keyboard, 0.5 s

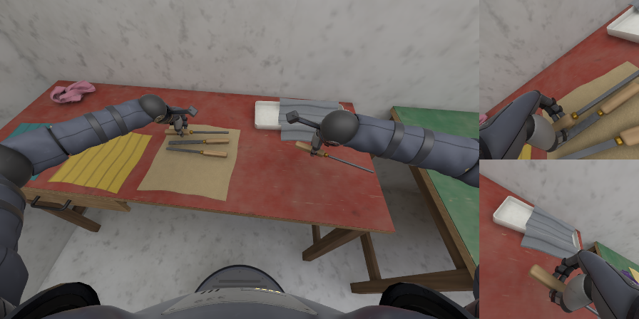R 242 485 389, 0 100 0, 45 0 90, 17, tips 15 29 124, 24 61 125, 6 61 125, -10 42 56, -22 42 51. L -219 537 519, 0 100 0, -1 0 -100, 17, tips 15 -32 124, 23 -63 125, 6 -64 125, -10 -43 56, -22 -42 51. Base. Head 0 54. Camera 1407, 0 81 58, 100 0 0

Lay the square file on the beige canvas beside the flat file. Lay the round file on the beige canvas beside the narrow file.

R> a15 w3 q4 x15 L> f7 w1 x15
